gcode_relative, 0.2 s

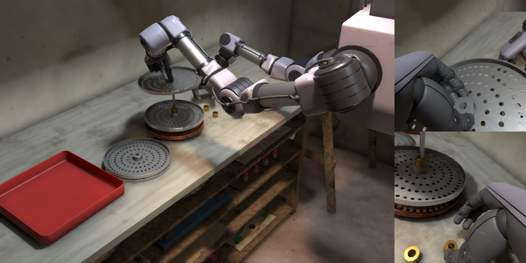R 667 -178 59, -18 26 -95, 81 59 1, 40, tips 16 20 124, 23 74 126, 5 75 125, -11 40 66, -27 38 59. L 682 27 220, -15 -25 -96, -81 58 -3, 23, tips 15 -25 124, 22 -63 126, 5 -63 125, -12 -43 56, -28 -41 50. Base. Camera -219 1122 866, 50 -69 -52, -82 -58 -1

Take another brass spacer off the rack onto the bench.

T1 G91 G1 X5.0 Y11.2 Z24.0 A0.0 B0.0 C0.0 S39.5
T2 G91 G1 X-6.0 Y39.8 Z0.4 A0.0 B0.0 C0.0 S8.1
T2 M100 (middle) 0.0 0.7 -1.0
